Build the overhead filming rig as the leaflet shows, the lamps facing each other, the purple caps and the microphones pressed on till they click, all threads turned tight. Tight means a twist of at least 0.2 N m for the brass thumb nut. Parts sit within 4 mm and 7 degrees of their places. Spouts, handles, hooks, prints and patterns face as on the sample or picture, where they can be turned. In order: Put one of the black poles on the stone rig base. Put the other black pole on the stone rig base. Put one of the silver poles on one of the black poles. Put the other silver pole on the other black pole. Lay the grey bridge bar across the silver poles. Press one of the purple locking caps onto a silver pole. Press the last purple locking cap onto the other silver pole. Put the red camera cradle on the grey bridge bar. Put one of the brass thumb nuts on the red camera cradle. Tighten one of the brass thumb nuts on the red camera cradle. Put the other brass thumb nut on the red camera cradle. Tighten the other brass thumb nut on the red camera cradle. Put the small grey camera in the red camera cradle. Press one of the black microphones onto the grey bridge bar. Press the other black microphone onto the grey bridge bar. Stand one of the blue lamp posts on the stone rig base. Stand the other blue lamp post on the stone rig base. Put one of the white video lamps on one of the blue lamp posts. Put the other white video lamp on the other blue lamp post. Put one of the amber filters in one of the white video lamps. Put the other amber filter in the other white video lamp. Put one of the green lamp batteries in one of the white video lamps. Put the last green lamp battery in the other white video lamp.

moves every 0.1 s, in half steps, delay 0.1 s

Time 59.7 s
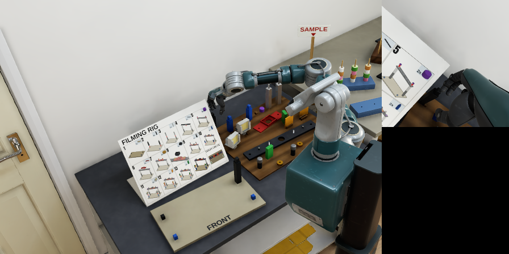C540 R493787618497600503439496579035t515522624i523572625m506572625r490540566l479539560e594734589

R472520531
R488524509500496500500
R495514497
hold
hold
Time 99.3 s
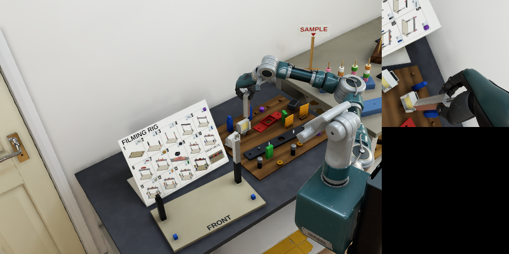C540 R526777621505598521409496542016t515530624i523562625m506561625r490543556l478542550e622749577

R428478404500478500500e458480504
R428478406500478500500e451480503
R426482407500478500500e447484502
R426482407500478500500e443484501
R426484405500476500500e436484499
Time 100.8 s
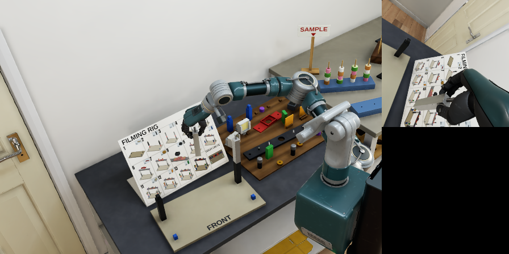C540 R469766552494598520401496485016t515530624i523562625m506561625r490543556l478542550e573736570

R426490405500480500500e421492451
R426490405500482502500e421492445
R426490405500482502500e420494439
R426490405500482500500e422500432
R428492406500482500500t501525491e420502424
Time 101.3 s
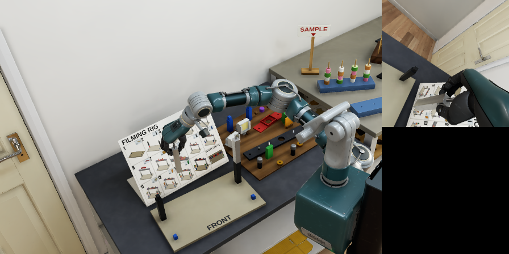C540 R450763528491598519405497469016t515530624i523562625m506561625r490543556l478542550e552734557

R428496406500482500500e425506417
R437498418500484502500
R452502435500486502500
R472510459500488502500e472502459
R488520482e490500484
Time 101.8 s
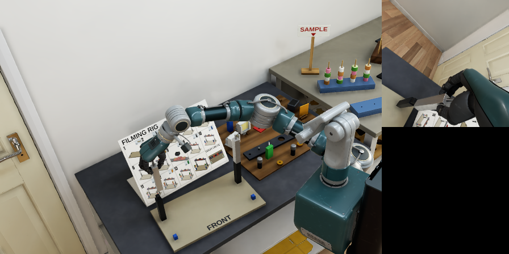C540 R434763507488598517411497455016t515530624i523562625m506561625r490543556l478542550e535735538

R499518496e498500499
R502512501500500500500
R504502499
hold
hold
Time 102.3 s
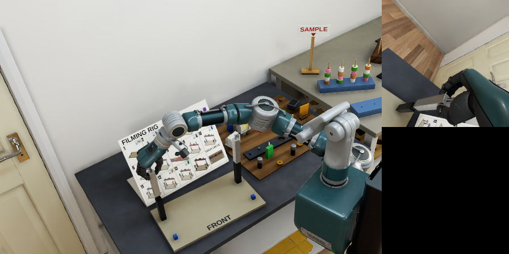C540 R432766505488598517412497453016t515530624i523562625m506561625r490543556l478542550e534735536

hold
hold
R502500500
R502500501
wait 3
Ri499489496m500486493
R502502500500494502500
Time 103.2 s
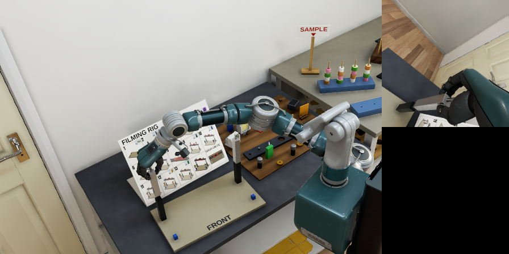C540 R432766505488598517412497453016t515530624i523562625m506561625r490543556l478542550e534735536

R502506501500488502500
R502510501500488502500
R502510500
R503510497
R503510497
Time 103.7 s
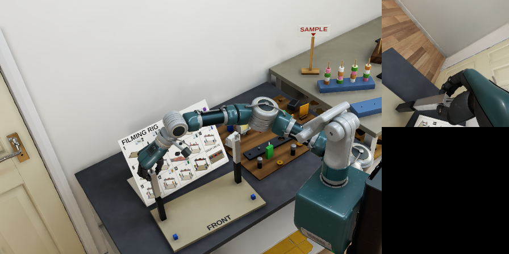C540 R432768506486598516415496447016t515530624i524561625m507561625r490543556l478542550e534737538

hold
hold
hold
R501512498
R501518498500502500500
